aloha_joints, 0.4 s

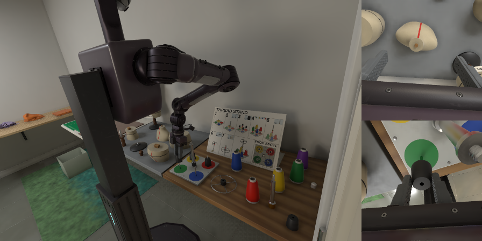R joints 72 13 -118 105 -60 -16 13, 253 -9 109, -15 4 -99, -24 -97 0, 33. L joints 119 70 -132 98 -74 7 115, 446 423 292, 0 0 -100, 0 100 0, 110. Torso joints 869. Base. Camera -304 -656 645, 64 67 -37, 68 -72 -14
[2.075, 1.225, -2.311, 1.711, -1.288, 0.124, 2.013, 1.00, 1.263, 0.230, -2.060, 1.834, -1.051, -0.278, 0.229, 0.30, 0.869, 0.000, 0.000, 0.000]

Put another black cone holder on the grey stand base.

[2.075, 1.225, -2.311, 1.711, -1.288, 0.124, 2.013, 1.00, 1.191, 0.207, -2.106, 1.724, -0.978, -0.301, 0.146, 0.23, 0.869, 0.000, 0.000, 0.000]
